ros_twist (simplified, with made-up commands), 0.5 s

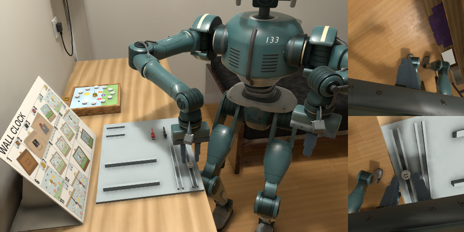R 487 -67 50, 0 0 -100, 60 -80 0, 31. L 421 260 148, -1 0 -100, -8 -100 0, 0. Base. Camera 1197 288 690, -74 -43 -52, -48 87 -3

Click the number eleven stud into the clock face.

right_twist: {linear: {x: 0.002, y: 0.001, z: -0.031}, angular: {x: 0.00, y: 0.00, z: 0.00}}
right_gripper: {position: 0.031}
left_twist: {linear: {x: 0.000, y: 0.000, z: 0.000}, angular: {x: 0.00, y: 0.00, z: 0.00}}
left_gripper: {position: 0.000}
cmd_vel: {linear: {x: 0.000, y: 0.000}, angular: {z: 0.000}}
